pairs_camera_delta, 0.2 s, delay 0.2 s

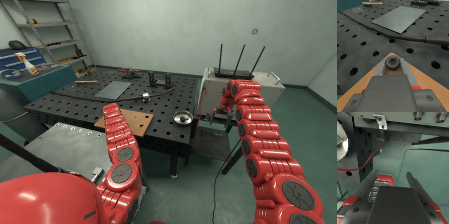R 315 77 711, 0 75 66, 97 17 -19, 80. L -458 -28 930, -41 -4 91, 86 -33 38, 39. Camera 631, 0 -75 -66

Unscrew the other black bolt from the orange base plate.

R: position x=+0 y=+0 z=-3 | L: position x=+2 y=+2 z=-1 rotation rx=-0.2 ry=-1.0 rz=-1.2 grip=+15
